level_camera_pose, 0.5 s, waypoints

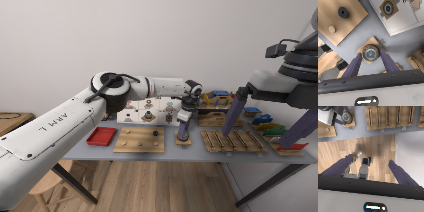R 256 230 188, 0 100 0, 96 0 -27, 128. L 133 447 391, 0 100 0, 55 0 84, 64. Base. Camera 500, 0 57 82, 100 0 0
R564557297500600500596500473128 L533612348500600500555500584064 B500500500

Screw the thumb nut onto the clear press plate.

L531606348500600500555500584064
